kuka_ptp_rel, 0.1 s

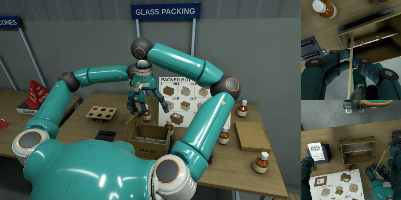R joints 112 50 -48 111 124 -112 7, 295 -78 1223, 0 0 -100, 0 100 0, 126, tips 0 -75 146, 12 74 147, -12 74 147. L joints 105 38 -70 95 -79 98 -30, 422 22 1072, 1 6 -100, -33 -94 -6, 0, tips 0 9 145, 12 -8 146, -12 -8 146. Torso joints 484. Base. Camera -282 -295 1681, 78 27 -57, 29 -96 -6

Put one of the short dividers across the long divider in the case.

L: PTP_REL {A1 1.03, A2 -3.48, A3 -0.86, A4 -3.80, A5 -0.20, A6 -0.18, A7 4.60}
